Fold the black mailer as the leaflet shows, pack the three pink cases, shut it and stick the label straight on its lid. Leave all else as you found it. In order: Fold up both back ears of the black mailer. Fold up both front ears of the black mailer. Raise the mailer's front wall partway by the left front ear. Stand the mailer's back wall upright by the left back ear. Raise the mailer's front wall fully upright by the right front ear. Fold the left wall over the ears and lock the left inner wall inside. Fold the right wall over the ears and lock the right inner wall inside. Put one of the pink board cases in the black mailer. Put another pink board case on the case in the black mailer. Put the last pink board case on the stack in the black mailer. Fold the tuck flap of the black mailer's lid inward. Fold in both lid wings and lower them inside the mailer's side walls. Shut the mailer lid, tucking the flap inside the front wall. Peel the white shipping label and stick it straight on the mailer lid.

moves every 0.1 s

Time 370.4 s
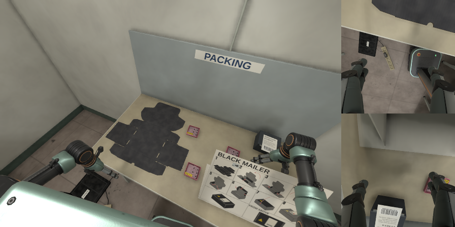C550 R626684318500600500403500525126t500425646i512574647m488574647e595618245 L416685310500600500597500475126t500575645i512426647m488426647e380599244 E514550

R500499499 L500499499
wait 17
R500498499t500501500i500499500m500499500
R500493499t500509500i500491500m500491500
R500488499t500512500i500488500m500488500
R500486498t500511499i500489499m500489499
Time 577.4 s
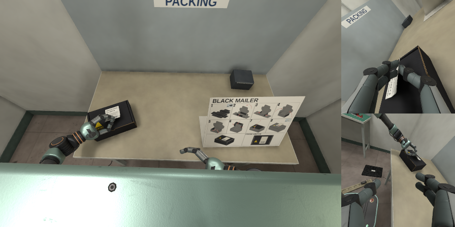C562 R514642272416546529510461592075t500454645i512545646m488546647e564601177 L425668332571522567531576442000t500507645i512495646m488494646e395611227 E502562

L501504499493500497500
hold
hold
hold
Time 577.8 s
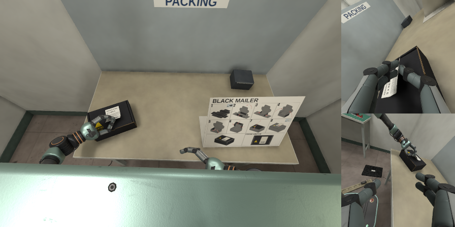C562 R514642272416546529510461592075t500454645i512545646m488546647e564601177 L425669331571524566532573439000t500507645i512495646m488494646e395611228 E502562

hold
hold
L501499500
hold
L501499500
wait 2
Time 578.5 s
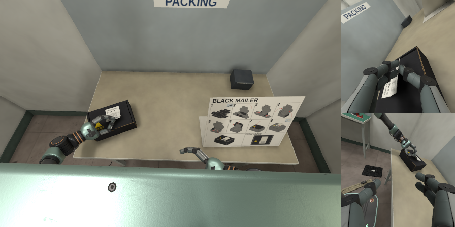C562 R514642272416546529510461592075t500454645i512545646m488546647e564601177 L425669332571524566532573439000t500507645i512495646m488494646e395611228 E502562

L500499500498500499500t500495498i500505498m500505498
L500499501496500498500t500499500i500501500m500501500
L500499501494500498500t500501500i500499500m500499500
L500498501493500498500t500503500i500497500m500497500
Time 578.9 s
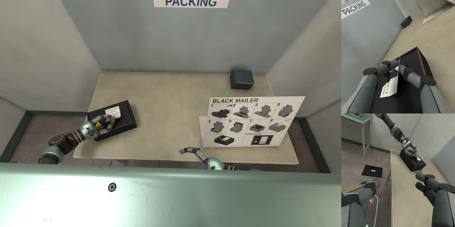C562 R514642272416546529510461592075t500454645i512545646m488546647e564601177 L425668332572526564534567434000t500508645i512494647m488493646e394610228 E502562

L499499502493500498500t500504500i500496500m500496500
L499499503493501498500t500507500i500492500m500493500
L500499503492501498500t500517500i500485500m500486500
L500499503491501498500t500525500i500480500m500481501
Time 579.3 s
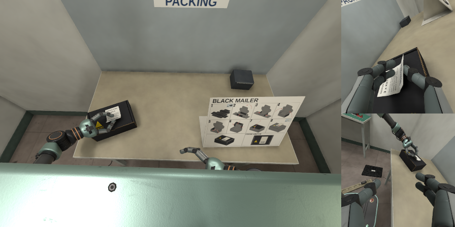C562 R514642272416546529510461592075t500454645i512545646m488546647e564601177 L424669333574531560535558427020t500520645i512483647m488483646e393610230 E502562

L500499503491501497500t500525499m500484500
L500500503491502497500t500519499
L500500502493501498500
Lt500505500
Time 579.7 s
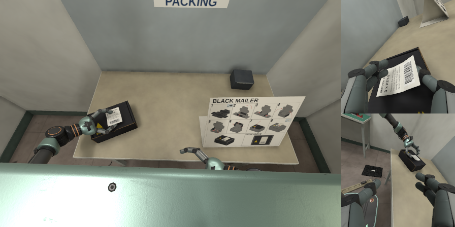C562 R514642272416546529510461592075t500454645i512545646m488546647e564601177 L424669334576535555536548420053t500541644i512471647m488471646e392610233 E502562

Lt500501500
Lt500498501
Lt500496501
Lt500495501
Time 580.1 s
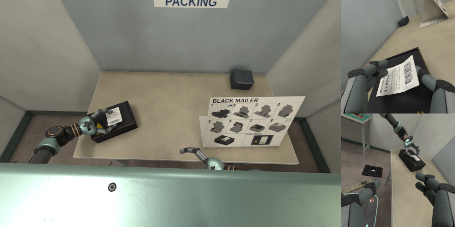C562 R514642272416546529510461592075t500454645i512545646m488546647e564601177 L424669334576535555536548420051t500539645i512470647m488470646e392610233 E502562

Lt500494501
Lt500495501
Lt500495500
Lt500497500
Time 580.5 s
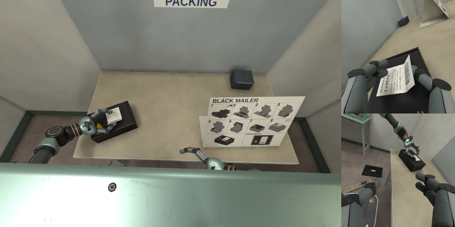C562 R514642272416546529510461592075t500454645i512545646m488546647e564601177 L424669334576535555536548420045t500532645i512470647m488470646e392610233 E502562

Lt500498500
hold
L501500501497500499500
L502501502492499498500
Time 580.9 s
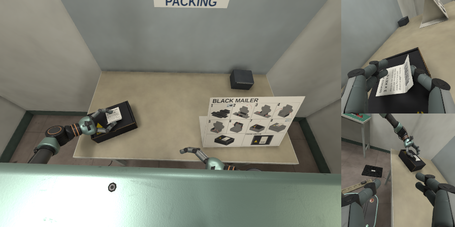C562 R514642272416546529510461592075t500454645i512545646m488546647e564601177 L424669334576536554536545419043t500531645i512470647m488470646e392610234 E502562

L501503502485499495500
L501505503480500492500
L501506503481501492500
L500504502486501494500
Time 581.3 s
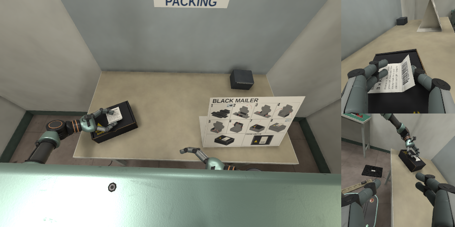C562 R514642272416546529510461592075t500454645i512545646m488546647e564601177 L424671335580541544539518410044t500531645i512470647m488470646e394611240 E502562

L500503500489500496500t500501500
L500504500491500497500
L500503500493500497500
L501503500494500498500t500499500
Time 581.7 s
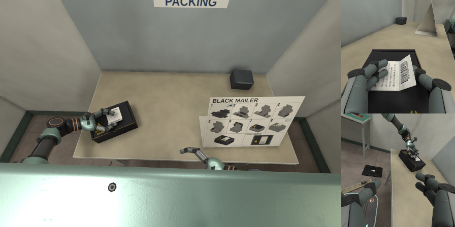C562 R514642272416546529510461592075t500454645i512545646m488546647e564601177 L424673335582542538540505408045t500533646i512470647m488470646e395612244 E502562

L501501500497500499500
L501501500t500497499i500502499m500501500
Lt500494499i500505499m500504500
Lt500491498i500507498m500507499
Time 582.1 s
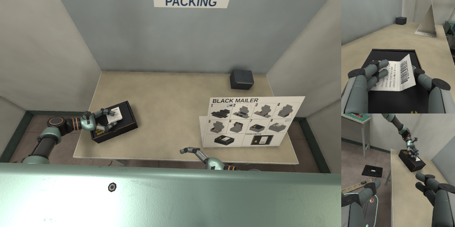C562 R514642272416546529510461592075t500454645i512545646m488546647e564601177 L424673335583542538540503408039t500529645i512473646m488471646e395612245 E502562

hold
L501501498t500499500i500499500m500502500
L501501497t500511502i500489502m500492501
L502501496t500519502i500482502m500485501
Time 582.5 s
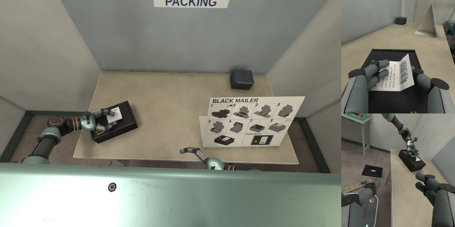C562 R514642272416546529510461592075t500454645i512545646m488546647e564601177 L424673335583542538540503408042t500530645i512470646m488471646e395612245 E502562

L502501496t500518501i500483501m500484501
L501501497t500511500m500483501
L501502498m500485500
L501502498m500487500
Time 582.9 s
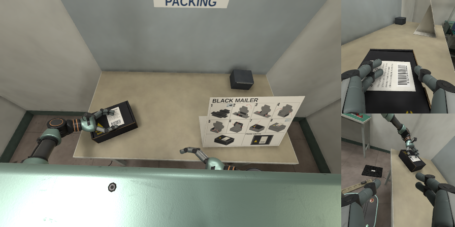C562 R514642272416546529510461592075t500454645i512545646m488546647e564601178 L425673334583542538540503408069t500544646i512457647m488459646e395612244 E502562

L501502497m500488500
L501501498m500490500
L501501498
L501496498
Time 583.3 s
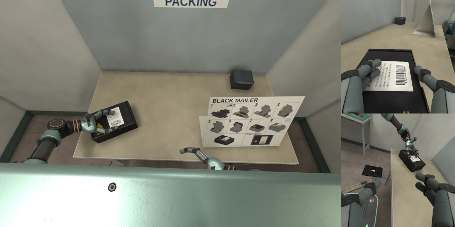C562 R514642272416546529510461592075t500454645i512545646m488546647e564601178 L425673332583542537540503408073t500544646i512457647m488451646e395612242 E502562

L500489499m500497500
L501488500m500503500
Lm500506500
Lm500507500
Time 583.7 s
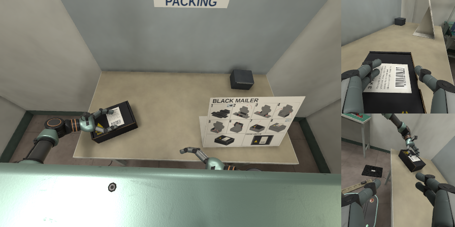C562 R514642272416546529510461592075t500454645i512545646m488546647e564601177 L425670332583542537540503408072t500544646i512457647m488453646e393611240 E502562

hold
L500499501
L498501507503500501500
L496503514507499503500
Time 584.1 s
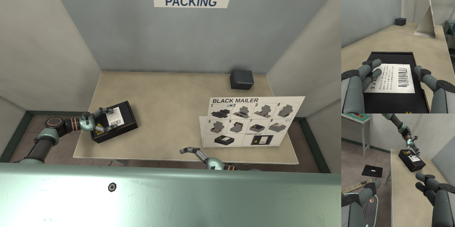C562 R514642272416546529510461592075t500454645i512545646m488546647e564601177 L425670334582542539540506409071t500544646i512457647m488456646e393611242 E502562

L497506513507499503500
L498508508504499502500
L500510503
L500510501
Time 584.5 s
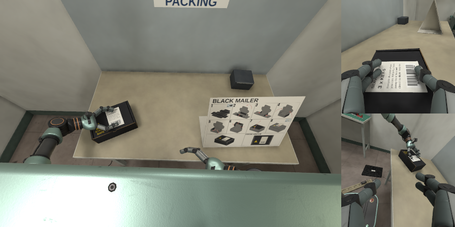C562 R514642272416546529510461592075t500454645i512545646m488546647e564601177 L424674338581541542541512410071t500544646i512457647m488457646e396613245 E502562

L500507499
L500506498499500501500
Lm500500501
hold
hold
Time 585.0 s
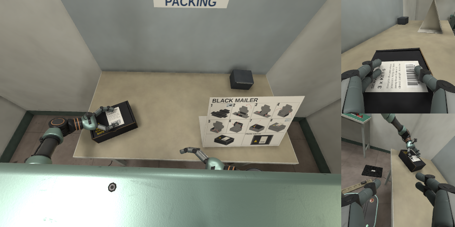C562 R514642272416546529510461592075t500454645i512545646m488546647e564601178 L424674338581541543541514410071t500544646i512457647m488456646e396613246 E502562

hold
L500492499t500501500m500501501
L499479498
L497466496
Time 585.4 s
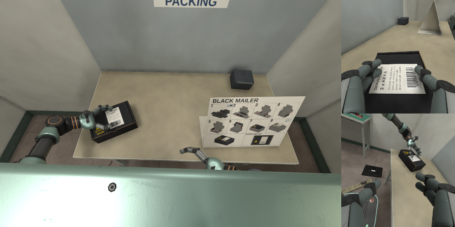C562 R514642272416546529510461592075t500454645i512545646m488546647e564601177 L423668337580542542541512410071t500545646i512457647m488457647e394611243 E502562

L495460489
L493457484
L492457481
L492461483
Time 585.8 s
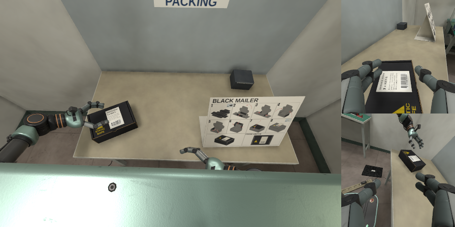C562 R514642272416546529510461592075t500454645i512545646m488546647e564601178 L420650331580543542541512410071t500545646i512457647m488457647e378596235 E502562

L493466485
L495472488
L498484494
hold
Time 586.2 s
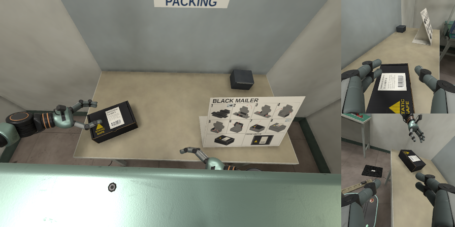C562 R514642272416546529510461592075t500454645i512545646m488546647e564601177 L418641327580543542541512410071t500545646i512457647m488457647e366574236 E502562

hold
L501499499
hold
hold
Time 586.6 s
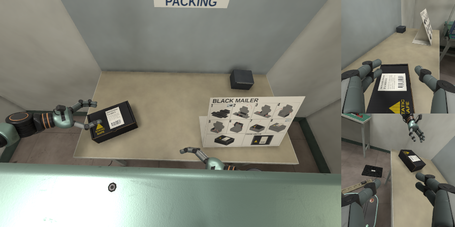C562 R514642272416546529510461592075t500454645i512545646m488546647e564601177 L418641327580542542541512410071t500545646i512457647m488457647e366574236 E502562

hold
hold
hold
hold
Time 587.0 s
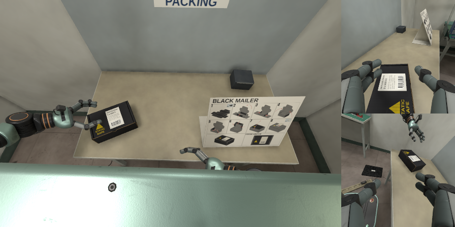C562 R514642272416546529510461592075t500454645i512545646m488546647e564601177 L418641327580542542541512410071t500545646i512457647m488457647e366574235 E502562

hold
hold
hold
hold
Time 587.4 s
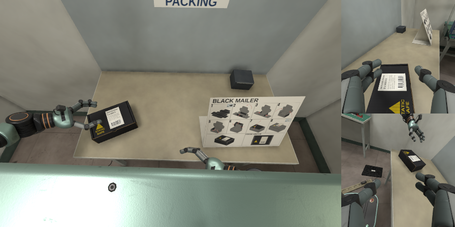C562 R514642272416546529510461592075t500454645i512545646m488546647e564601177 L418641327580542542541512410071t500545646i512457647m488457647e366574236 E502562

done
